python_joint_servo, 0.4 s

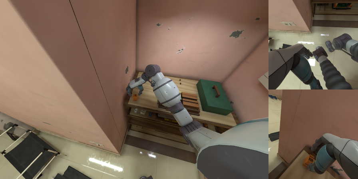R joints 36 24 -6 104 58 -93 -46, 635 -215 861, 0 0 -100, 39 92 0, 49, tips 22 23 153, 34 93 154, 9 93 154. L joints -23 15 -15 133 7 -101 24, 74 144 673, -78 -5 -63, -63 -3 78, 119, tips 21 14 152, 30 -130 154, 6 -130 154. Torso joints 509. Base. Camera 169 -28 1477, 62 -24 -75, -36 -93 0
right.servo_j([0.626, 0.417, -0.103, 1.820, 1.005, -1.629, -0.810])
right.gripper.move(0.049)
right.move_thumb(0.022, 0.023, 0.153)
right.move_index(0.034, 0.093, 0.154)
right.move_middle(0.009, 0.093, 0.154)
left.servo_j([-0.410, 0.264, -0.254, 2.320, 0.123, -1.762, 0.424])
left.gripper.move(0.119)
left.move_thumb(0.021, 0.014, 0.152)
left.move_index(0.030, -0.130, 0.154)
left.move_middle(0.006, -0.130, 0.154)
torso.move(0.509)
base.move(0.000, 0.000, 0.000)

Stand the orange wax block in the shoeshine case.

right.servo_j([0.601, 0.415, -0.113, 1.794, 0.990, -1.582, -0.847])
right.gripper.move(0.040)
right.move_thumb(0.022, 0.028, 0.153)
right.move_index(0.034, 0.089, 0.154)
right.move_middle(0.009, 0.088, 0.154)
